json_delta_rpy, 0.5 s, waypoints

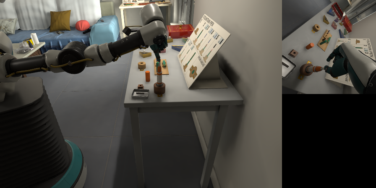R 734 -330 172, 18 -10 -98, 48 88 0, 5, tips 13 33 124, 15 62 126, 6 43 74, -10 40 66, -22 39 60. Base. Camera 330 -1005 506, 34 76 -56, 89 -45 -6

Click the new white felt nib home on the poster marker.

{"arm": {"position": {"x": 0.3, "y": -0.2, "z": -4.5}, "rotation": {"roll": 0.3, "pitch": 0.6, "yaw": 0.0}, "grip": 0.07, "thumb": {"thumb_x": 4.3, "thumb_y": -1.7, "thumb_z": 1.3}, "index": {"index_x": -0.2, "index_y": -0.2, "index_z": 0.0}, "middle": {"middle_x": 0.0, "middle_y": -0.1, "middle_z": -0.4}, "ring": {"ring_x": 0.0, "ring_y": 0.1, "ring_z": -0.4}, "little": {"little_x": 0.1, "little_y": 0.0, "little_z": 0.1}}, "base": {"forward": -0.1, "left": 0.0, "turn_left": 0.0}}
